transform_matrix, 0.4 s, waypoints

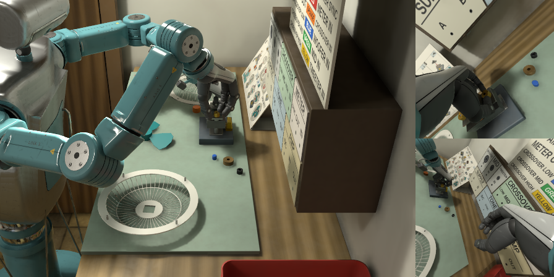R 601 -212 1137, 0 0 -100, 79 62 0, 24, tips 15 28 124, 24 66 125, 6 66 126. L 614 172 903, 1 1 -100, -100 -2 -1, 6, tips 18 -32 106, 18 -60 108, 6 -45 63. Base. Camera 573 -1144 1671, 1 84 -54, 100 -1 1
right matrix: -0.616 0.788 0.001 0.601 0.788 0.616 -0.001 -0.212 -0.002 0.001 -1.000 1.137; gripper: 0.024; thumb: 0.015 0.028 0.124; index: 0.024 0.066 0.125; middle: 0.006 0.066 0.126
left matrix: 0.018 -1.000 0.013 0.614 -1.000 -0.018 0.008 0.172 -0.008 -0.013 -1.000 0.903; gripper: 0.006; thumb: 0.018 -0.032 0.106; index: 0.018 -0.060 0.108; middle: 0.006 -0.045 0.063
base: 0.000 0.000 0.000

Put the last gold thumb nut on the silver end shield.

right matrix: -0.614 0.789 0.001 0.601 0.789 0.614 -0.002 -0.212 -0.002 -0.001 -1.000 1.137; thumb: 0.015 0.027 0.124; index: 0.024 0.067 0.125
left matrix: 0.018 -1.000 0.011 0.614 -1.000 -0.017 0.008 0.172 -0.008 -0.011 -1.000 0.902; gripper: 0.012; thumb: 0.018 -0.028 0.107; index: 0.018 -0.065 0.108
